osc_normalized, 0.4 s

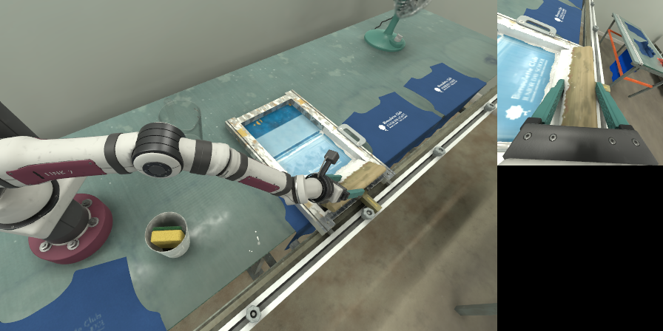R 701 231 61, 71 47 -52, 67 -68 30, 62. Camera 444 -130 619, -5 56 -83, 99 15 5

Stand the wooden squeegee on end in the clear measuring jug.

[-0.105, 0.052, 0.369, -0.111, -0.053, 0.144, -0.30]
